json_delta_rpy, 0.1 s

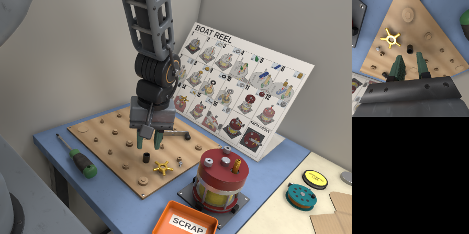R 451 67 59, 0 0 -100, -75 66 0, 29. Base. Camera 58 -277 455, 70 49 -52, 64 -75 15

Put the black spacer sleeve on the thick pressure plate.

{"arm": {"position": {"x": -0.2, "y": 0.8, "z": -3.4}, "rotation": {"roll": -0.4, "pitch": 0.3, "yaw": 0.5}}}
